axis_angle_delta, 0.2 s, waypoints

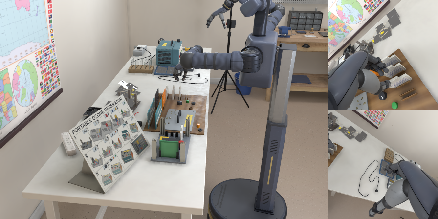R 361 -411 441, 0 0 -100, 100 0 0, 96, tips 15 -12 123, 21 106 124, 4 106 125, -13 107 122, -28 104 102. L 525 -97 149, 0 0 -100, -98 -18 0, 17, tips 15 -31 125, 23 -63 126, 6 -63 126, -10 -40 66, -22 -39 60. Base. Camera -45 1950 909, 29 -86 -42, -95 -32 0

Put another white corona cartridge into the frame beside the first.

right position: 0.0 0.0 0.0
left position: 0.1 0.1 -2.5; rotation: -0.20 0.84 -0.50 0.3; thumb: 0.0 0.0 0.0; index: 0.0 0.0 0.0; middle: 0.0 0.0 0.0; ring: 0.0 0.0 0.0; little: 0.0 0.0 0.0
base: 0.0 0.0 0.0
